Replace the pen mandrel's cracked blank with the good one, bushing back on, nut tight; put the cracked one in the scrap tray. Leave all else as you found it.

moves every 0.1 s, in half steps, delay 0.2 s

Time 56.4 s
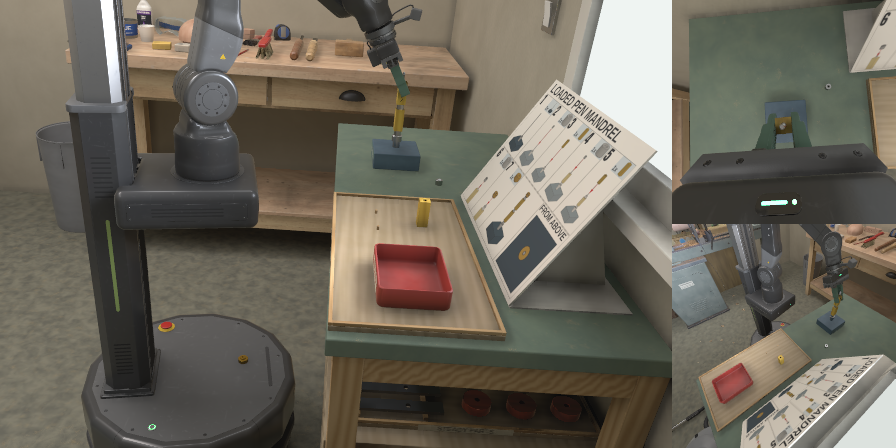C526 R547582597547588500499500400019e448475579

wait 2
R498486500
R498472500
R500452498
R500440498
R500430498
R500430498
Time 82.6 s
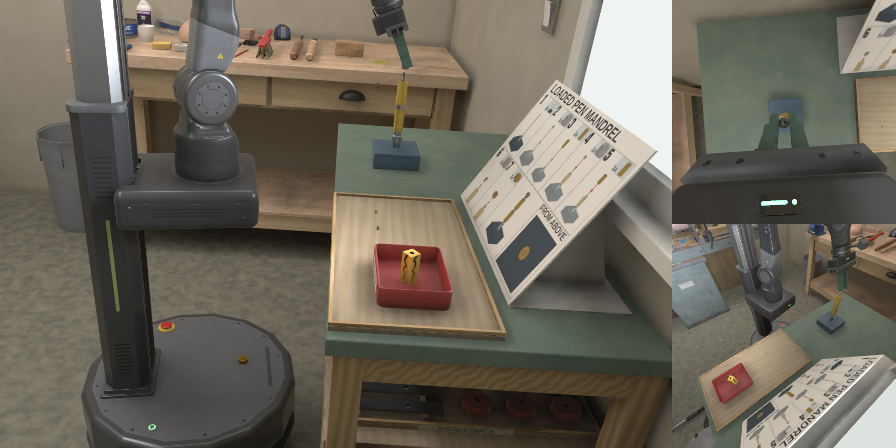C526 R547566597540592499499499400015e442474576

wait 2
R500504498
R500508498
R498510498
R498508498
R500508500
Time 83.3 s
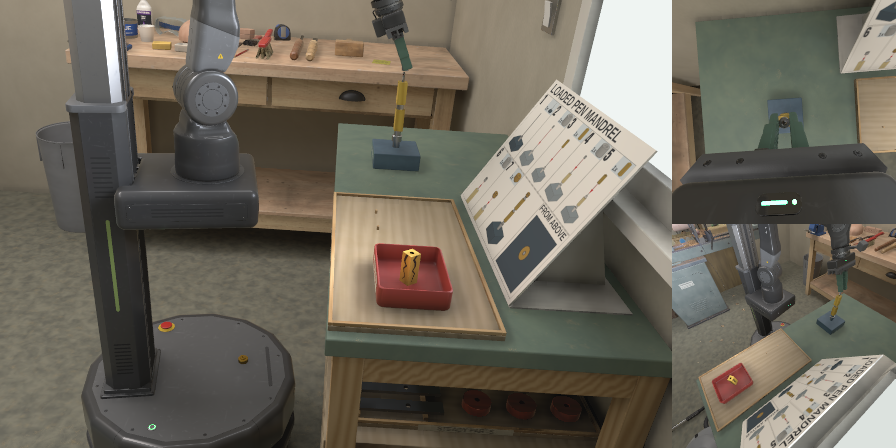C526 R547568596540592499499499400015e443474577

R500510500
R500512500
R502514498
R500510498
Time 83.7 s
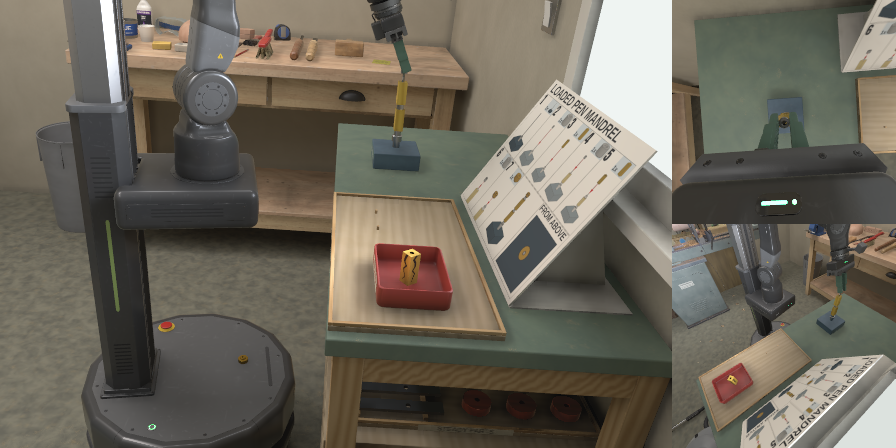C526 R547570597540592499499499400015e444474577

R500510498
R500510498
R500510498
R500510498
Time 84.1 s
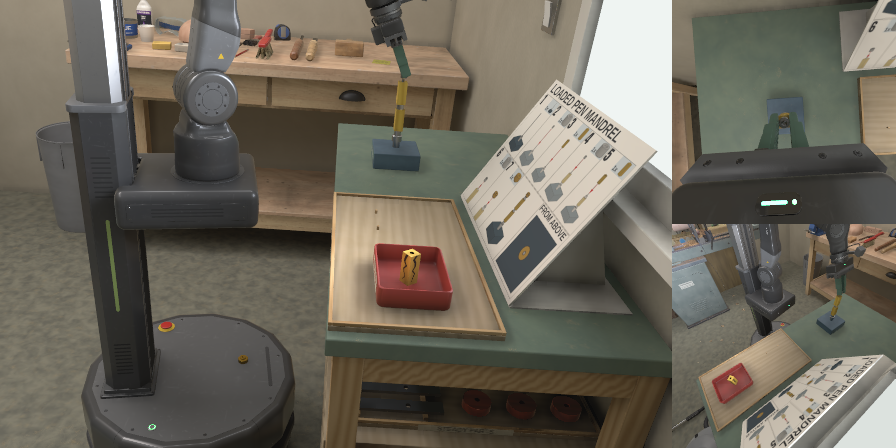C526 R547572597540592499499500400015e445474578

R500508498
R502506498
hold
hold
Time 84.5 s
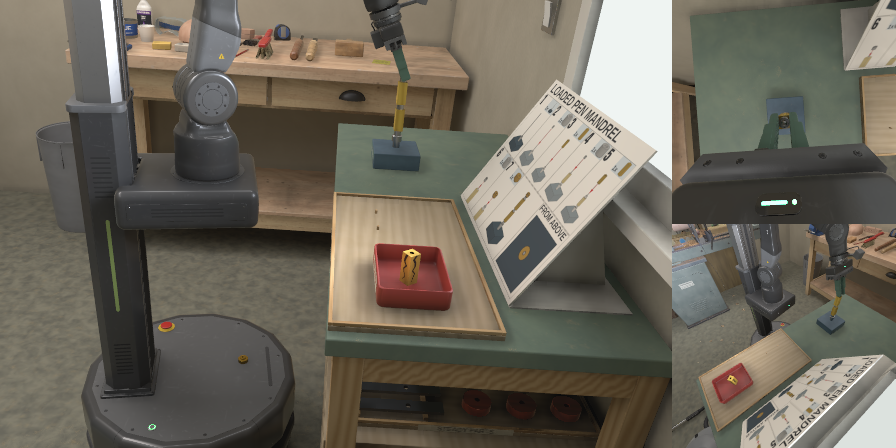C526 R547573597540592499499500400015e445475578

R500500498
hold
hold
hold
R500500498500500500519
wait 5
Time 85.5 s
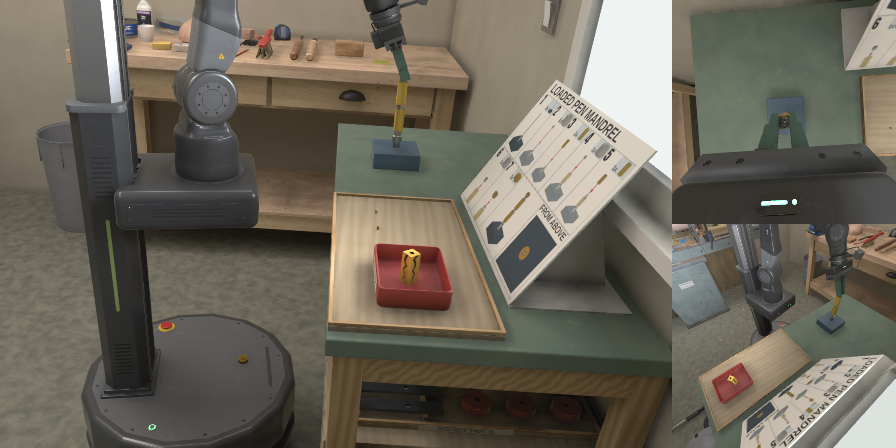C526 R547573597540592499499500400028e445475578

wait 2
R496490501
R490478500
R480464502500504500500
R472456503500508502500
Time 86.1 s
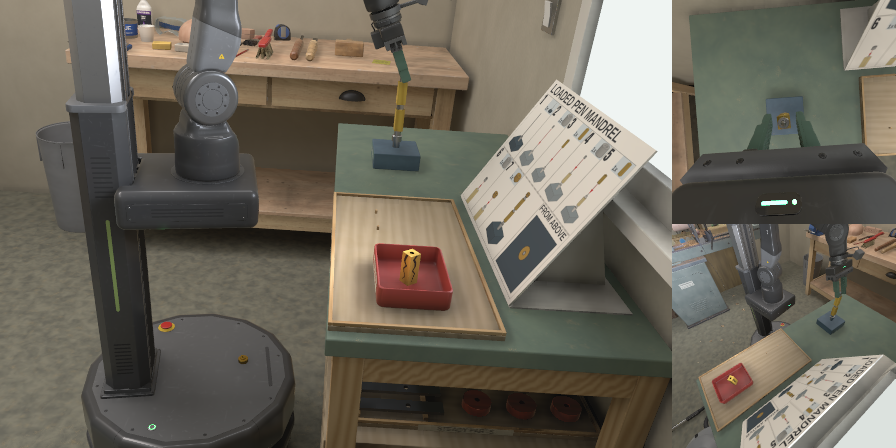C526 R546572597540592499499500400034e444474577

R463464511501518506500
R457482519502530510503
R452494526502540512500
R447498531503546514504
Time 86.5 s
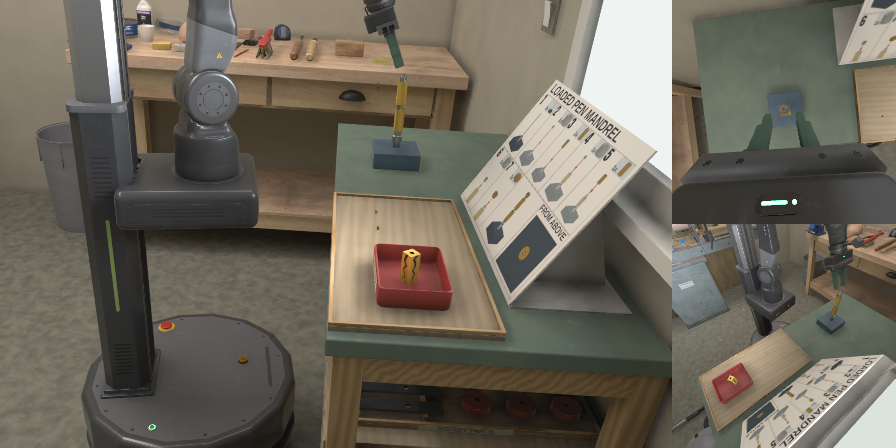C526 R540565598537593496489500401034e437474574

R443500534505550515500
R444500536507550515500
R444500536509550515500
R442500536509550515503
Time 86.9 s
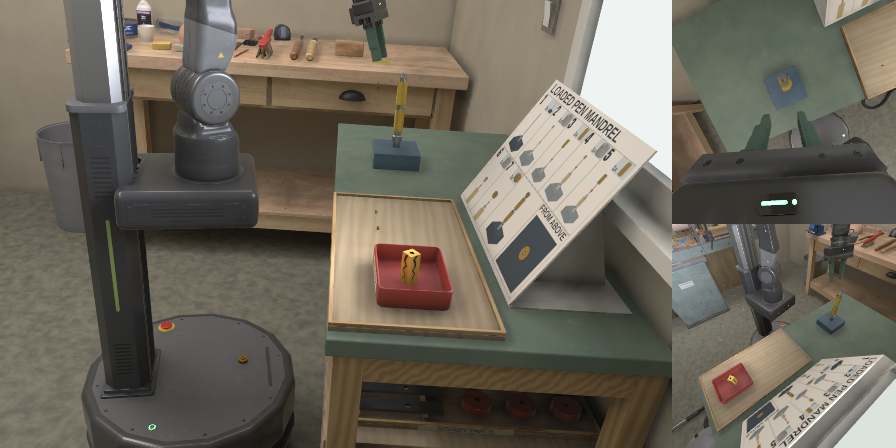C526 R528564605525596488456500410038e437474574

R442500538511550514500
R443498540513550512500
R445498539512550510500
R444500538514550509503
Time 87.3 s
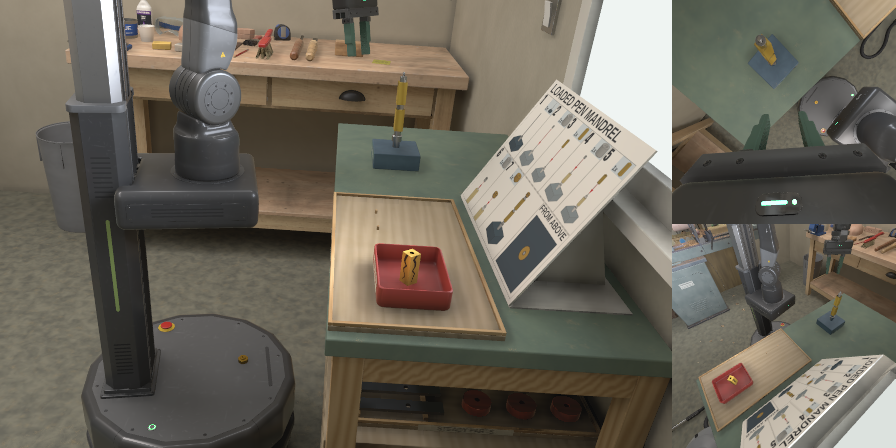C526 R515564614510599489424500435041e437474574

R445500539514550509500
R445498539516550507500
R447498539515550505500
R450498536515548505500
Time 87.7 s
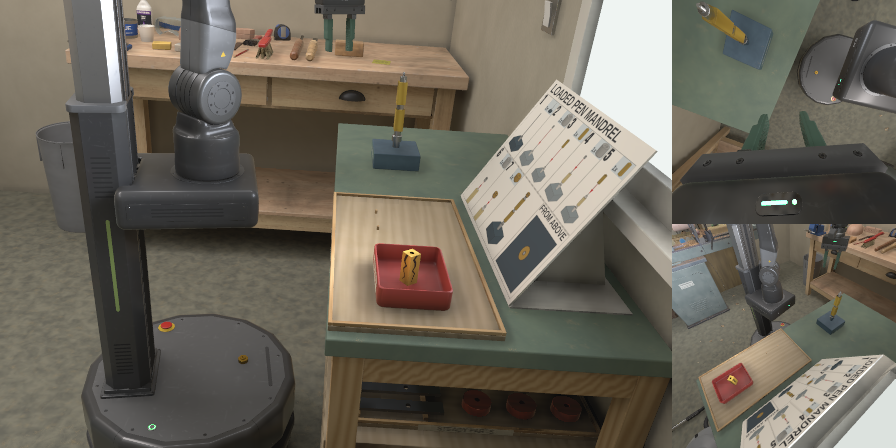C526 R505564622502600495407500463044e434474571

R460498532513540504500
R468498525511530502503
R481500516506520501500
R489500508504510501500
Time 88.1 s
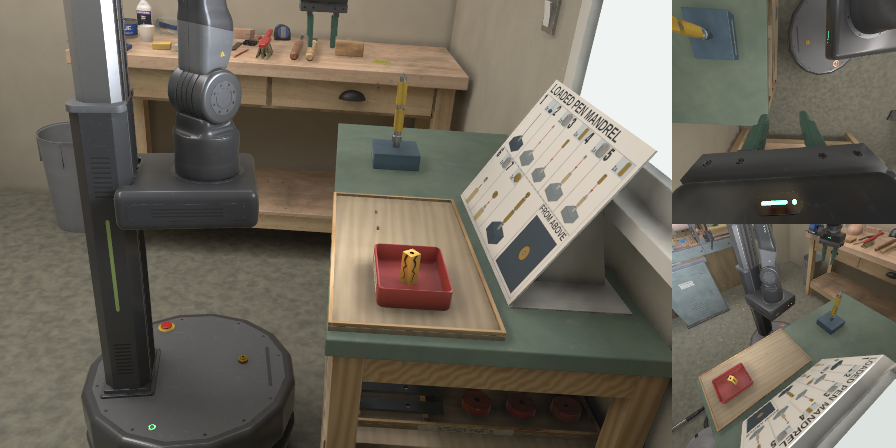C526 R494564630500600505400500497044e431474567

R496500503502504500500
hold
hold
hold
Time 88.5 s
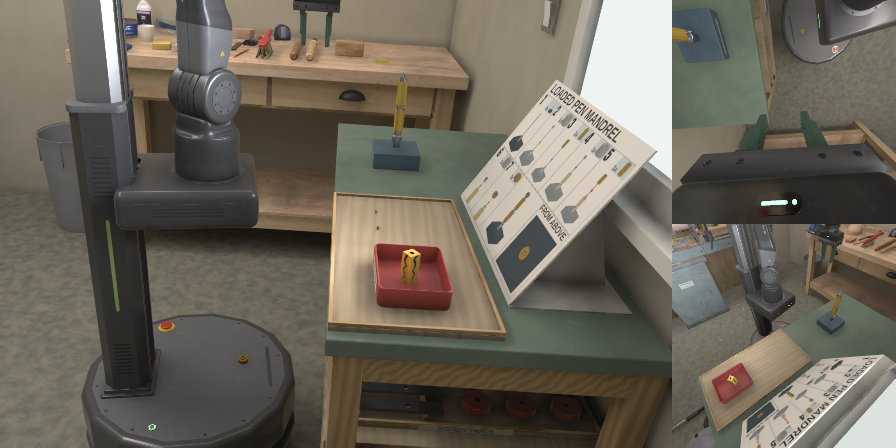C526 R493564631500600507400500502047e431474566

hold
hold
hold
R502500500
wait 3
R500504498
R500514498e500512500
R502526498e500528500
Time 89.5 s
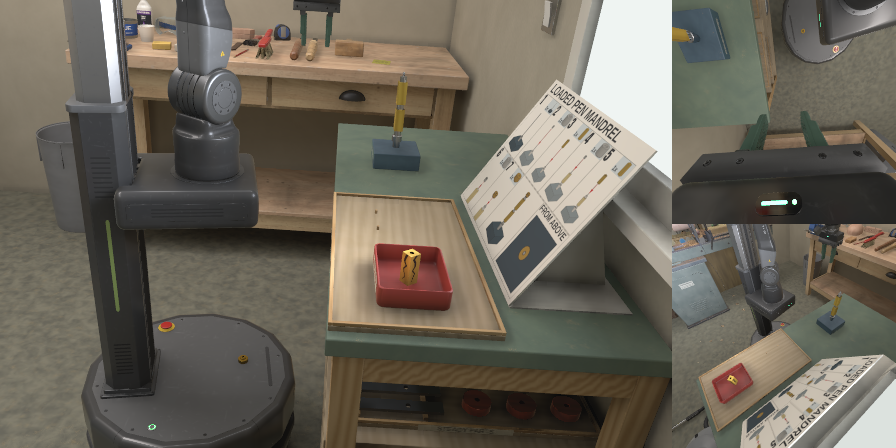C526 R493564631500600507400500502047e431474566

R502538500e500540500
R500548500e500542502
R500552500e503542504
R500546500e500542502
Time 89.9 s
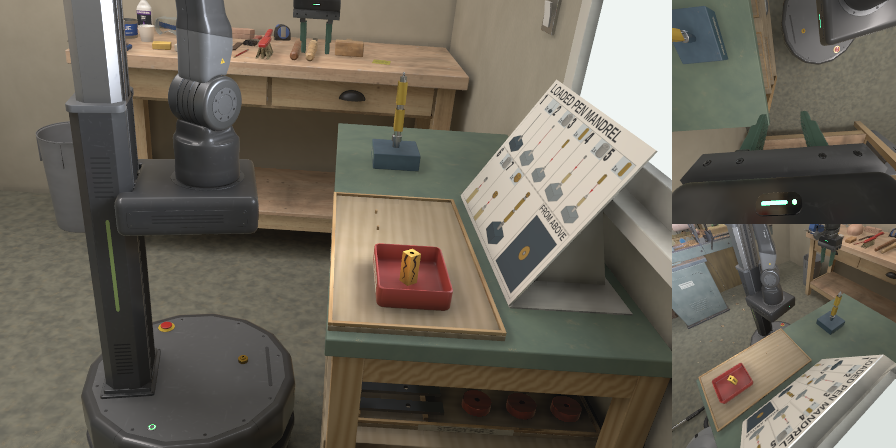C526 R493571631500600507400500502047e431482566

R500540500e500542500
R500540498e500542498
R500540498e500542500
R500540500e500542500
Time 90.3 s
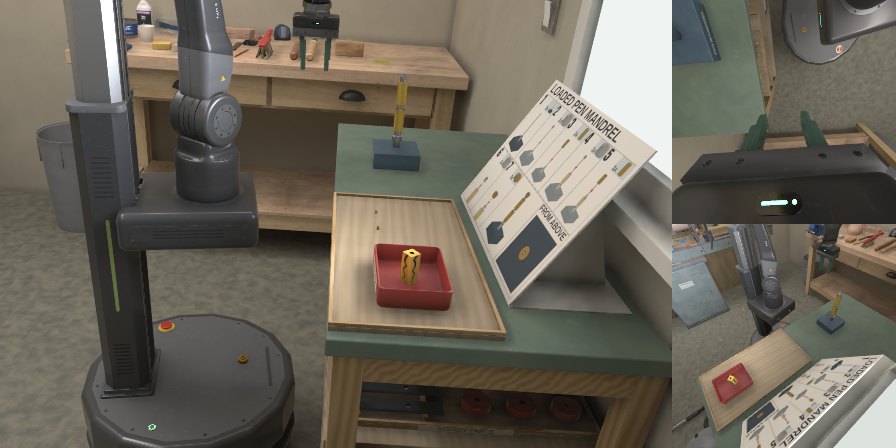C526 R493580631500600507400500502047e431490567

R500542500e500542500
R500542500e500542500
R500542498e500542500
R500540498e500542500
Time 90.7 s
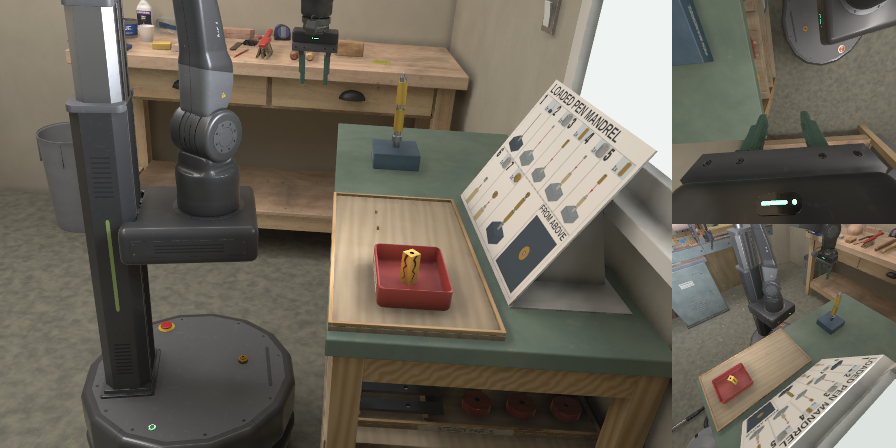C526 R493591631500600507400500502047e431499567

R502538500e500542498
R502528500e497542496
R500514500e497526496
hold
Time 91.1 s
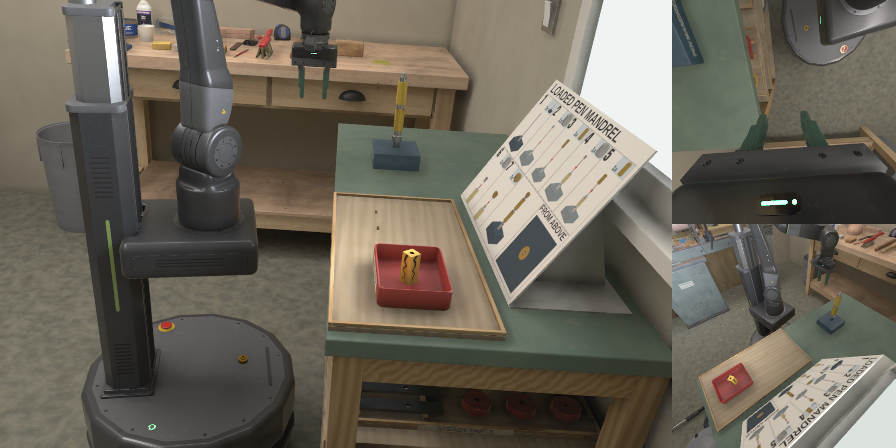C526 R493599631500600507400500501047e431508566

hold
hold
hold
R499504504500498500500
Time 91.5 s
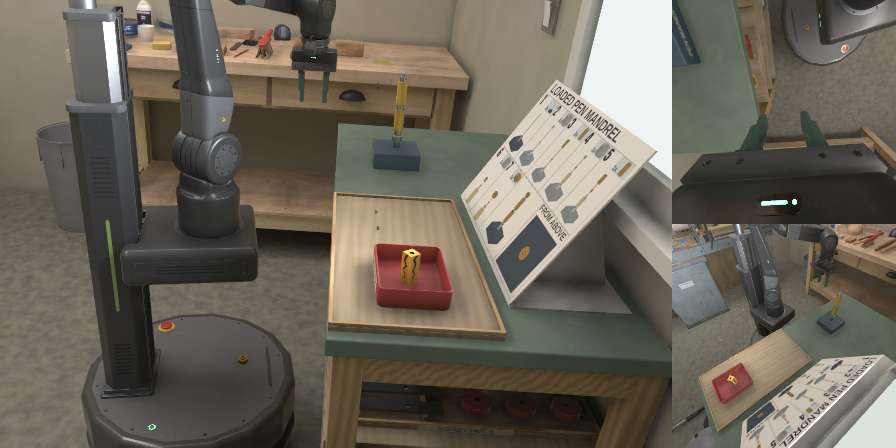C526 R493599631500600507400500502047e431509566

R496508509498492502500
R492516520498484502500
R488524531498478500500
R481532540496472501500
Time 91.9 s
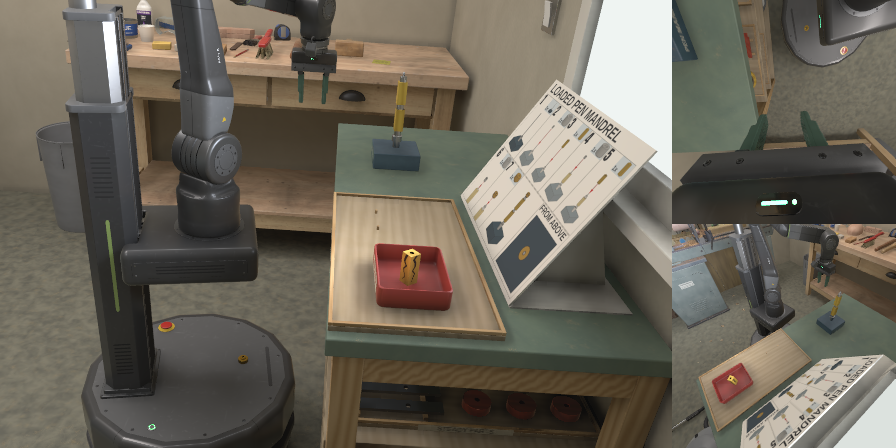C526 R492601634499600506400499493047e432509568

R475540548495464503500
R468552557493456504500
R463560562493450504500
R457568560493448505500
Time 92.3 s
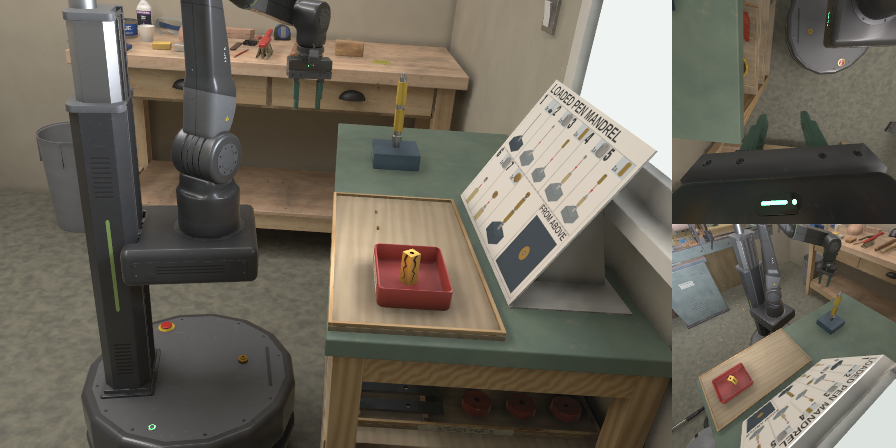C526 R487609644497600501405497470047e438509578

R454572556493448505500
R455574550493448505500
R456576543493448505500
R458578537493450507500
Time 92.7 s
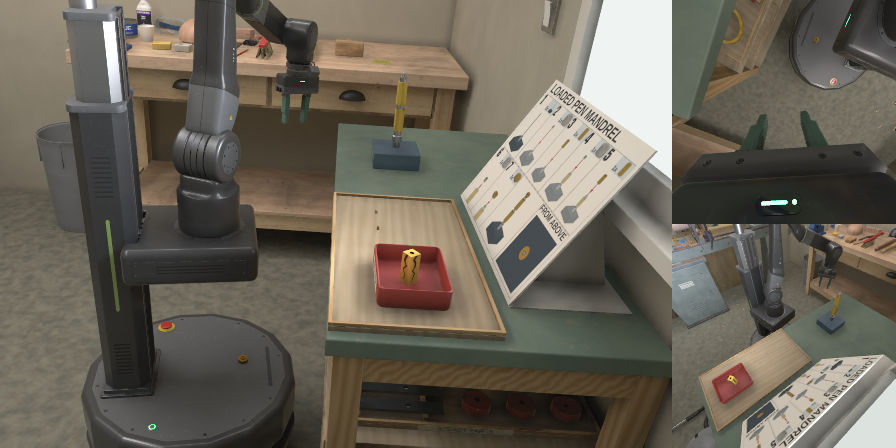C526 R478624656494600493423491437047e443512596

R459578530493452507500
R464578523493454507500
R467580519491456508500
R470580512491458508500
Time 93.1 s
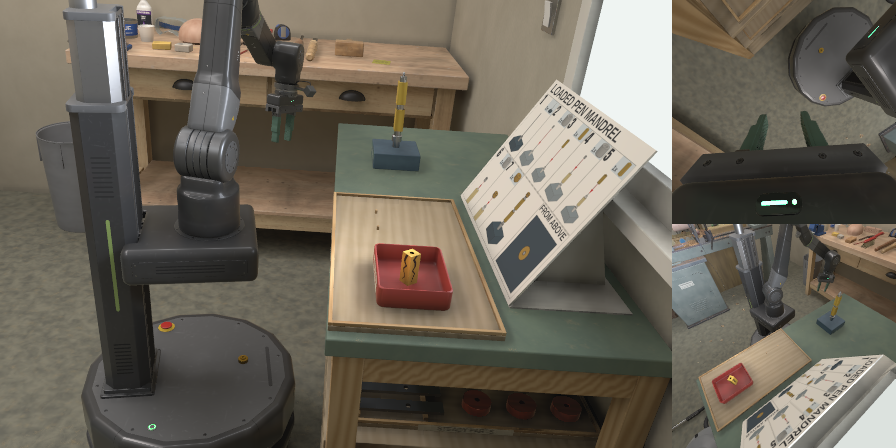C526 R469643664493598484455483412047e444517614

R473582507493458507500
R478582500494460509500
R481582496492462510500
R486582491492464510500
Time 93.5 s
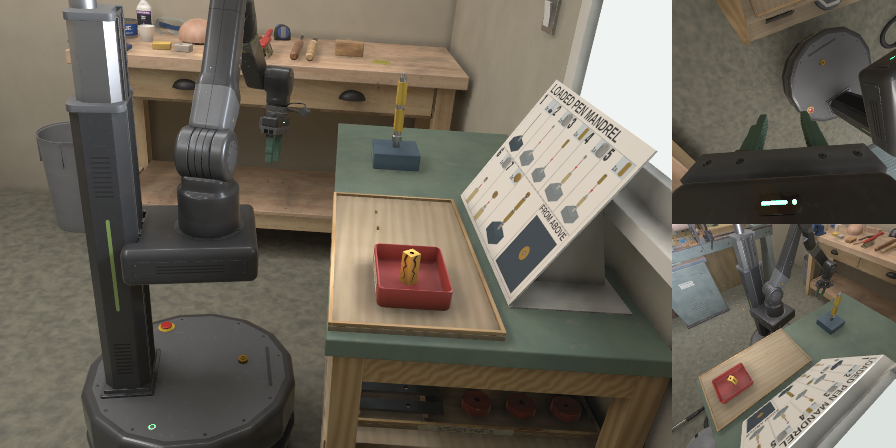C526 R463661665494597476484475404047e444526631

R489582486492464510500
R492582481492466512500
R495580476492466512500
R498580472492468512500
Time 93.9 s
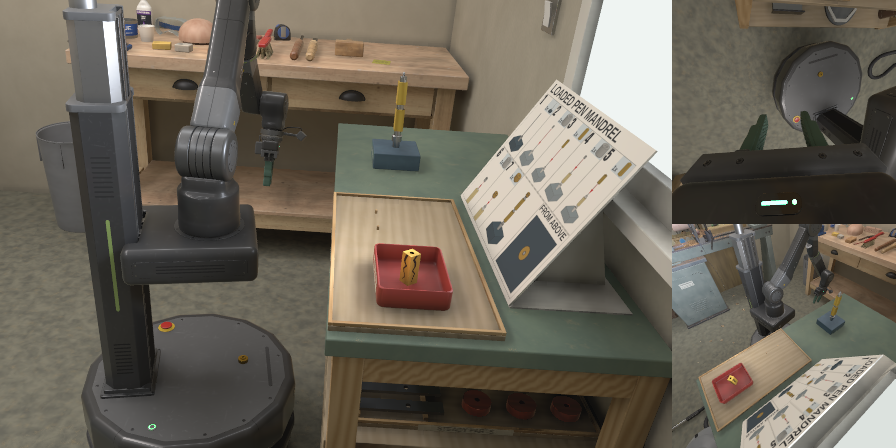C526 R461679662493594468512468406047e444538647

R500580467493470514500
R501580463493470514500
R502578459493470514500
R501578455491472516500
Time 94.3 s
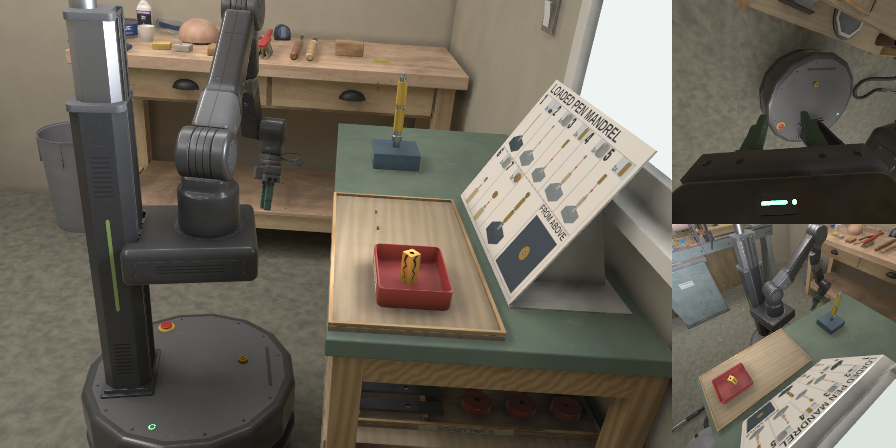C526 R461696655493591460536465414047e446552659

R503576453491474516500
R502574447493472516500
R501572443493472516500
R499570441493474518500
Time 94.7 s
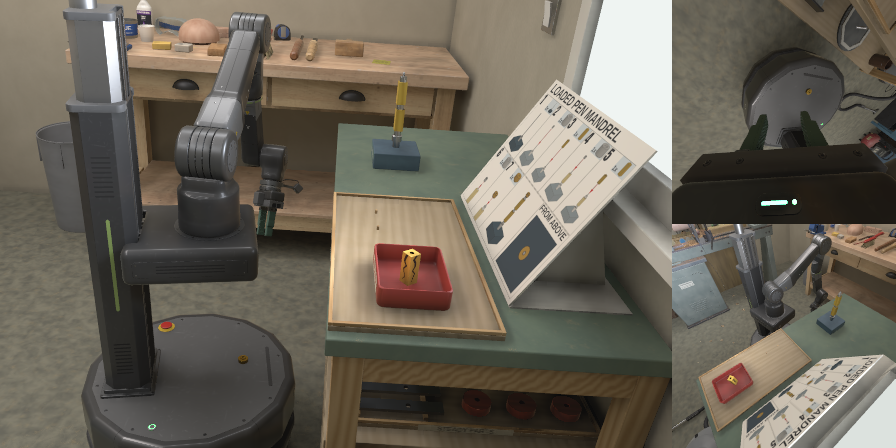C526 R461711646491588454555465424047e449568669

R498568439493474518500
R497566433493474518500
R494564430494474520500
R492562430494474520500
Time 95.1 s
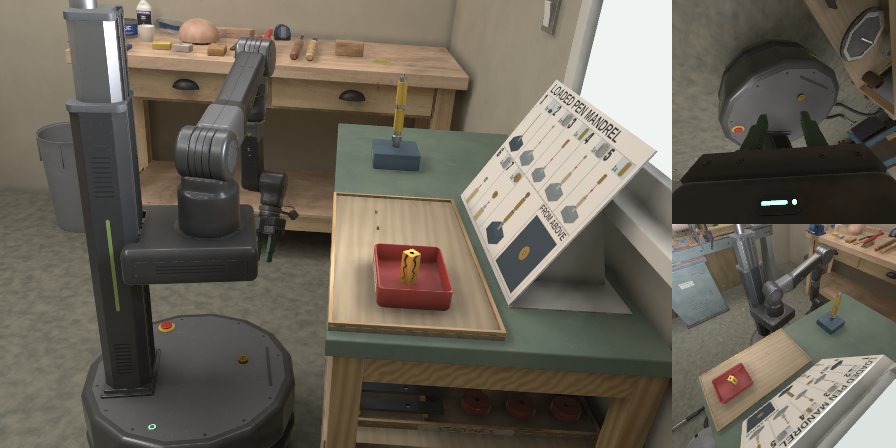C526 R460728631489584446575471440047e452586676

R492560428492472520500
R491556424492472522500
R490552420494474522500
R488548421494476522500
